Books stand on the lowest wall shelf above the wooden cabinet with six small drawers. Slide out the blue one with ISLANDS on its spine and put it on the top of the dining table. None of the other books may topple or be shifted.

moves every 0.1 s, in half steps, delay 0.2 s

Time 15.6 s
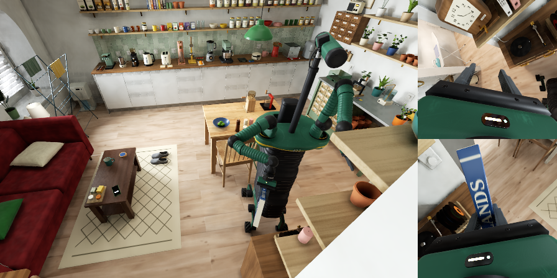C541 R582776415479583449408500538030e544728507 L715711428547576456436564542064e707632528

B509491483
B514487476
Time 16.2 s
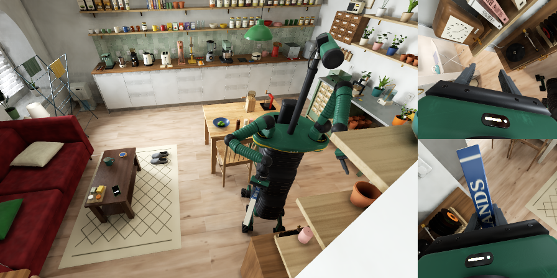C541 R563776417474583451412500547030e530728513 L697712417542577452440564548064e695632515

B532467440
B534464435
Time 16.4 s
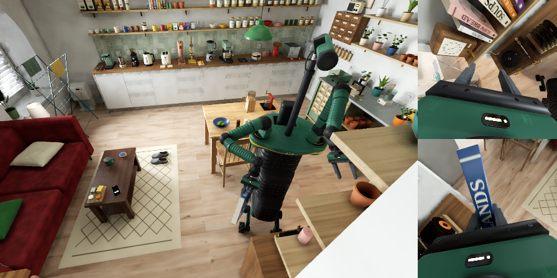C541 R545776419470583453416500554030e520728518 L679712409538577448444564553064e685632506

B536462431
B538459427
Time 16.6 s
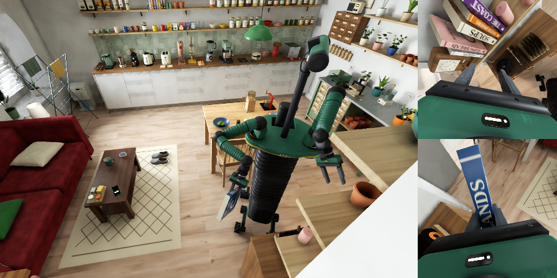C541 R524776424466583456421500562030e509728525 L656711401533577445449564558064e672632497

B539457424
B540456422
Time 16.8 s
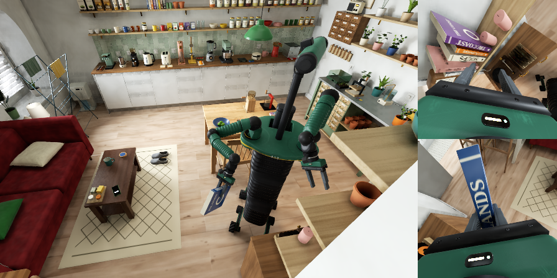C541 R502776432461583460429500570030e497728535 L630712394527577442456564563064e656632488

B540456420
B541455420
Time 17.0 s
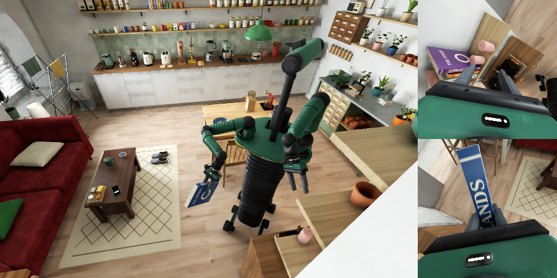C541 R478776443457583465438500578030e486728546 L601712390520577439464564568064e637632481

B541455421
B540456423
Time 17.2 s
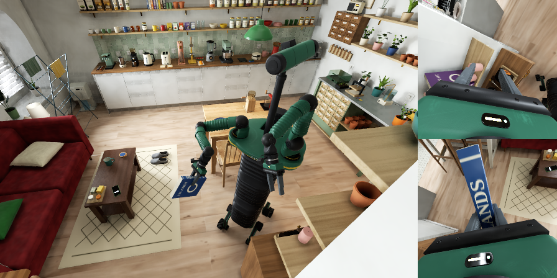C541 R455776459453583471448500585030e476728560 L570712391512577437473564572064e618632476

B538458425
L508494507 B537460428
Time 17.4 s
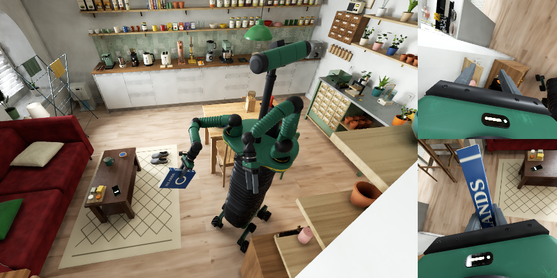C541 R434776476449583477459500591030e468728574 L540712395504577436482564575064e598632473

B535462432
B533465437
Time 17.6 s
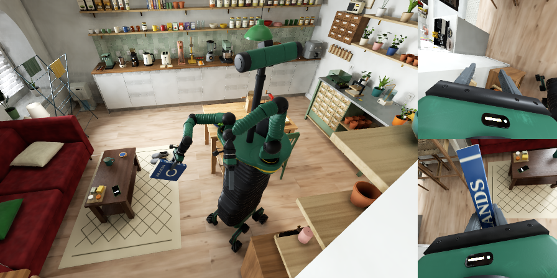C541 R417776495447583483470500595030e462728588 L512712402497577436491564576064e580632473

B530468442
B527472448
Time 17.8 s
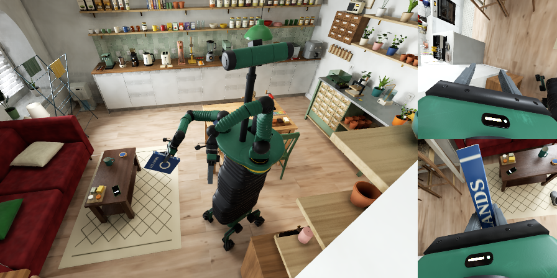C541 R400776518446583490482500598030e458728600 L483711414489576436501564577064e564632474

B524476455
B520480462
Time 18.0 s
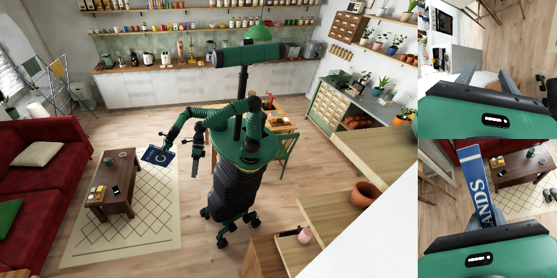C541 R393776531445583493489500599030e456728611 L469711421485576437506564577064e551632476

B516483470
B512488478
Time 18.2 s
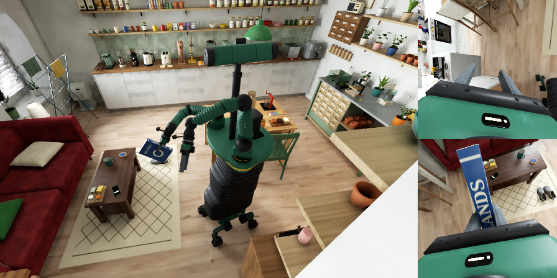C541 R387776544445583497495500600030e454728619 L455711429481576438511564576064e542632479

B507493486
R510488495 B503497494
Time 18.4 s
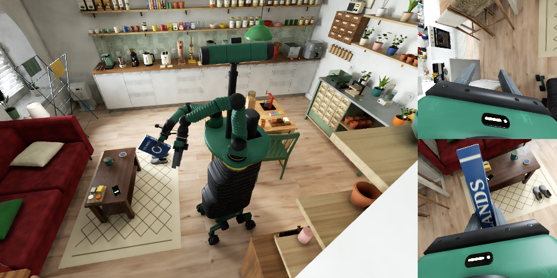C541 R383776552445583499500500600030e454728624 L446711435478576439514564575064e536632481

B503498497
B507497493
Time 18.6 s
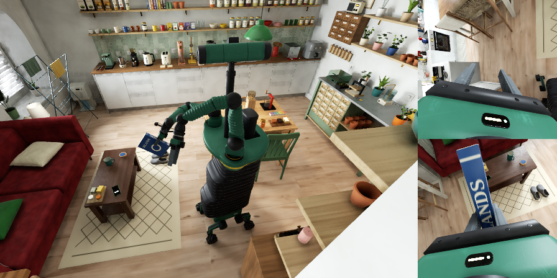C541 R382776556445583500501500600030e454728625 L443711438477576440516564575064e534632481

B512495487
B517492482
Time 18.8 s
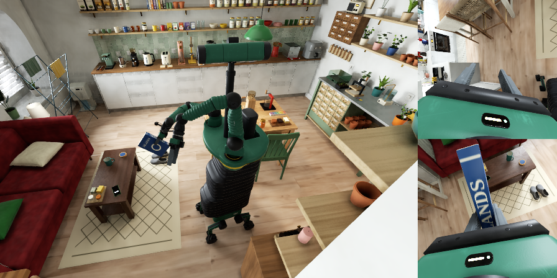C541 R383776556444583501502500600030e453728626 L443711438476576440516564575064e532632481

B522489477
B527486471
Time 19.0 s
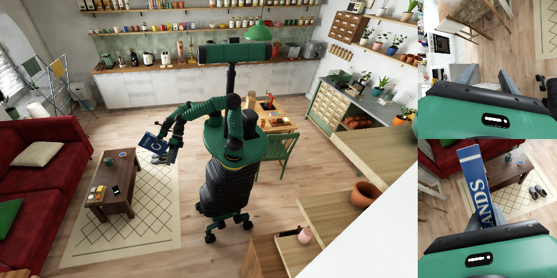C541 R380775560444583503504500600030e452728629 L438711439474576441518564575064e526632481

B532484465
B536481461
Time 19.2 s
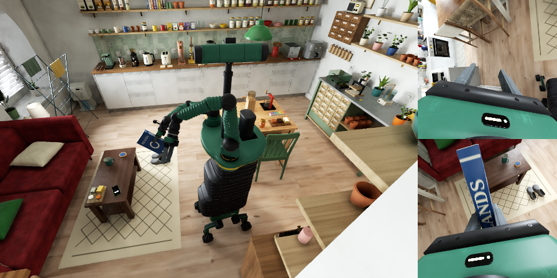C541 R375776567445583505508500600030e450728634 L428712444472577442521564574064e517632483

B540479456
B544478452
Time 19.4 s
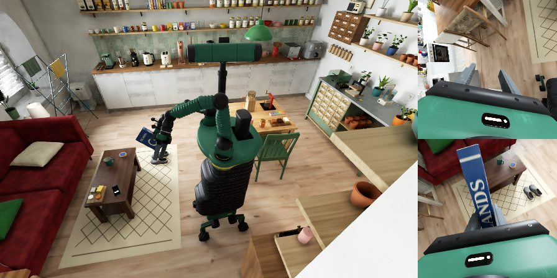C541 R368776578445583508514500599030e447728640 L414711453469577444525564573064e506632486

B548476448
B551473444
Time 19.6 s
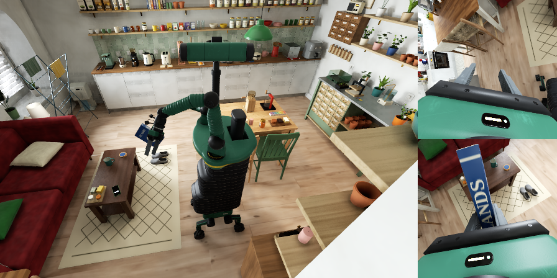C541 R362776592446583512521500598030e445728649 L398711463465576446530564571064e491632490

B553471441
B556470438
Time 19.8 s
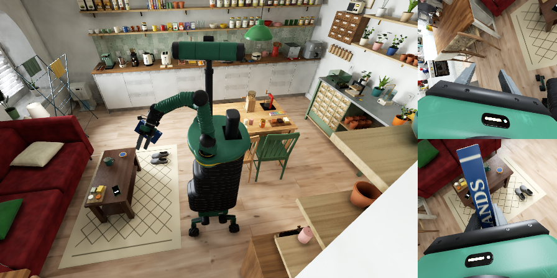C541 R355776608447583516529500596030e442728658 L381711477461577449536564568064e475632496

B558469436
B560468434
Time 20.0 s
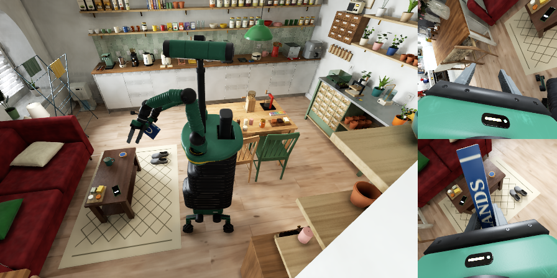C541 R349776627449583521538500592030e441728669 L362712494456577453542564564064e458632505

B562467431
B563467431
